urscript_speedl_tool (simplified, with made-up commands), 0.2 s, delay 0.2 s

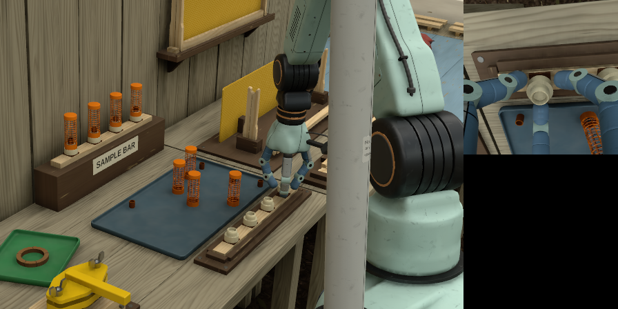R 162 731 1438, 1 100 1, -90 1 -44, 32, tips 0 -24 146, 21 12 147, -20 12 146. Base. Camera 776, 3 42 91, 100 -7 0

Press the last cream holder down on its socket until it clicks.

speedl(in_tool([0.000, -0.005, -0.077, -0.06, 0.02, 0.00]), a=5)
rq_move(194)
set_thumb([0.000, 0.000, 0.000])
set_index([0.000, 0.000, 0.000])
set_middle([0.000, 0.000, 0.000])
set_base([0.000, 0.000, 0.00])
